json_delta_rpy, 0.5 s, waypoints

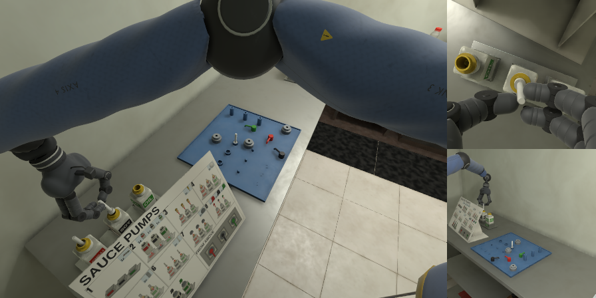R 916 95 187, -21 -6 -98, -31 95 1, 2, tips 0 -14 159, 15 11 161, -15 10 160. Base. Camera 479 161 729, 35 -58 -74, -85 -52 1

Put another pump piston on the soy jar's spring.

{"arm": {"position": {"x": 1.3, "y": 1.5, "z": -6.8}, "rotation": {"roll": 0.1, "pitch": 0.3, "yaw": 0.0}, "grip": 0.01, "thumb": {"thumb_x": 0.0, "thumb_y": 0.6, "thumb_z": -0.5}, "index": {"index_x": 0.0, "index_y": -0.5, "index_z": -0.8}, "middle": {"middle_x": 0.0, "middle_y": 0.6, "middle_z": 0.1}}}
